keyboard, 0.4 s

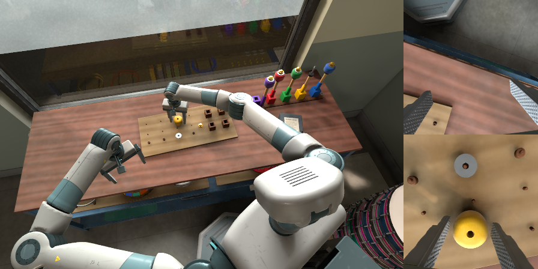R -149 1144 739, 0 100 0, -99 0 15, 68. L -314 924 352, 0 100 0, -78 0 -62, 128. Base. Camera 1176, -1 87 49, 100 1 0

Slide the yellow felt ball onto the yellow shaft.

R> f1
